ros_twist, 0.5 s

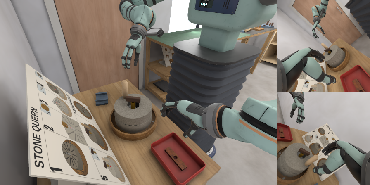R 440 -32 1028, 20 13 -97, 82 51 24, 50, tips 13 8 105, 18 70 105, 4 71 106. L 454 247 967, 6 -34 -94, -16 93 -34, 64, tips 13 -1 105, 18 -77 106, 3 -78 106. Base. Camera 681 425 1262, -42 -70 -58, -86 51 1

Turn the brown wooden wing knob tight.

right_twist: {linear: {x: -0.030, y: -0.060, z: 0.008}, angular: {x: 0.09, y: -0.15, z: -0.06}}
right_gripper: {position: 0.050}
right_thumb: {thumb_x: 0.000, thumb_y: 0.000, thumb_z: 0.000}
right_index: {index_x: 0.000, index_y: 0.000, index_z: 0.000}
right_middle: {middle_x: 0.000, middle_y: 0.000, middle_z: 0.000}
left_twist: {linear: {x: 0.000, y: 0.000, z: 0.000}, angular: {x: 0.00, y: 0.00, z: 0.00}}
left_gripper: {position: 0.064}
left_thumb: {thumb_x: 0.000, thumb_y: 0.000, thumb_z: 0.000}
left_index: {index_x: 0.000, index_y: 0.000, index_z: 0.000}
left_middle: {middle_x: 0.000, middle_y: 0.000, middle_z: 0.000}
cmd_vel: {linear: {x: 0.000, y: 0.000}, angular: {z: 0.000}}
